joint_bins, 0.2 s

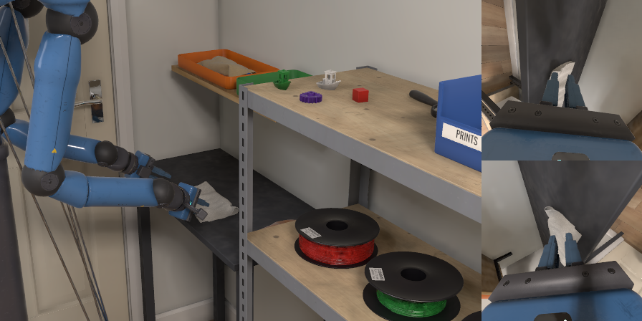R joints -3 -22 97 49 -29 -145, 440 -115 55, 74 41 -54, -50 -19 -84, 17. L joints -22 -24 98 -45 -26 -36, 439 143 54, 84 -1 -54, 54 0 84, 17. Torso joints 737. Base. Camera -367 -1725 899, 47 81 -36, 86 -50 0

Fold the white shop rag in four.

115 125 144 75 122 207 47 138 124 143 172 121 82 46 128 128 128 128
